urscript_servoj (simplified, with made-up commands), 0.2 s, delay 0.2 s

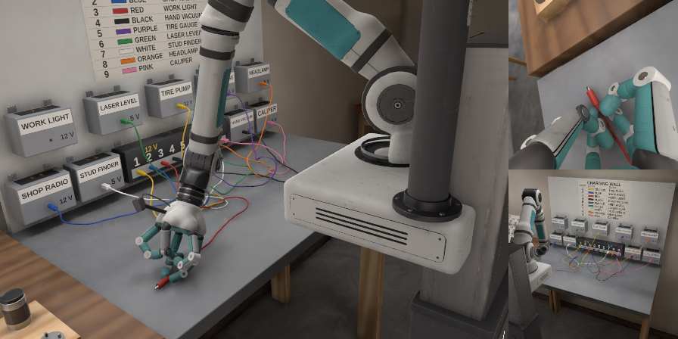R joints -20 41 125 -96 -38 -158, 405 295 21, -10 62 -78, 13 -77 -63, 26, tips 0 28 100, 25 -8 108, 11 14 145, -11 13 146, -25 -8 109. Torso joints 752. Base. Camera -222 740 526, 60 -71 -36, -78 -63 -5
servoj([-0.3564, 0.7131, 2.1867, -1.6809, -0.6702, -2.7571])
rq_move(213)
set_thumb([0.000, 0.028, 0.100])
set_index([0.025, -0.008, 0.108])
set_middle([0.011, 0.014, 0.145])
set_ring([-0.011, 0.013, 0.146])
set_little([-0.025, -0.008, 0.109])
set_torso([0.752])
set_base([0.000, 0.000, 0.0000])

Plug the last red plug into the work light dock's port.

servoj([-0.3575, 0.7190, 2.1839, -1.6757, -0.6708, -2.7621])
rq_move(237)
set_middle([0.002, 0.005, 0.139])
set_ring([-0.003, 0.006, 0.142])
set_base([0.000, 0.000, 0.0003])
